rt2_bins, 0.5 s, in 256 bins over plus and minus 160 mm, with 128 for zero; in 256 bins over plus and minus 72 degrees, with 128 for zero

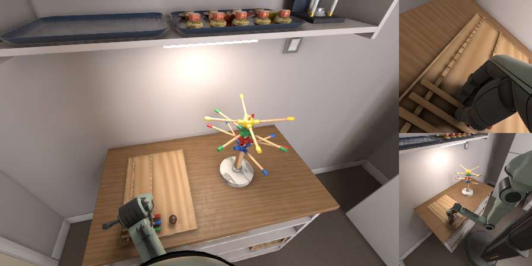R 460 164 28, -15 0 -99, 99 2 -15, 5, tips 19 42 149, 30 66 150, 8 66 149, -13 49 71. Base. Head -11 43. Camera 111 -16 821, 72 -14 -68, -19 -98 0

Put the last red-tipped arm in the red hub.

0 128 128 141 128 128 128 255 128 128 128 128 128 128 128 128 128 127 129 125 128 128 128 128 128
